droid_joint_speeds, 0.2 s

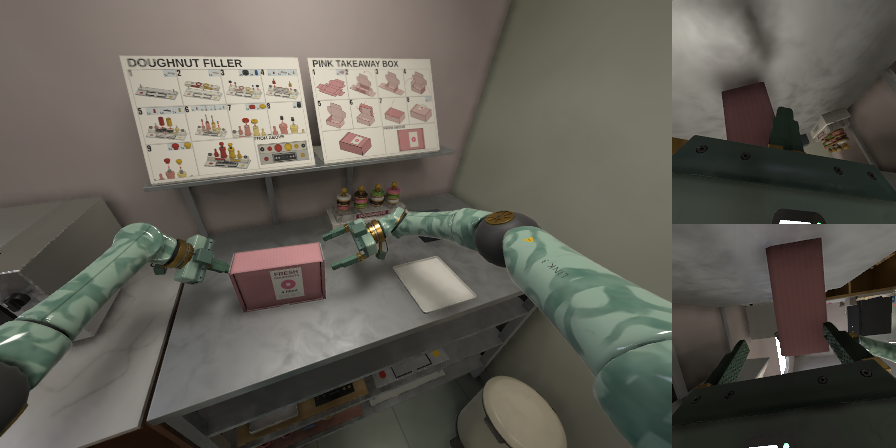R joints 87 32 -117 46 -14 79 -141, 609 -162 126, 9 94 -32, -99 6 -8, 104. L joints 71 19 -55 46 112 -80 100, 660 120 91, 18 -62 -76, 86 -28 43, 0. Torso joints 343. Base. Head -18 35. Camera 148 -27 556, 78 -25 -57, -31 -95 0

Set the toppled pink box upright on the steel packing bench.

[-0.24, -0.01, 0.20, -0.15, 0.10, 0.40, -0.26, 0.06, 0.02, -0.11, 0.08, -0.29, 0.10, -0.06, -0.33, 1.00, 0.000, 0.000, 0.000, 0.00, 0.00, 0.00]
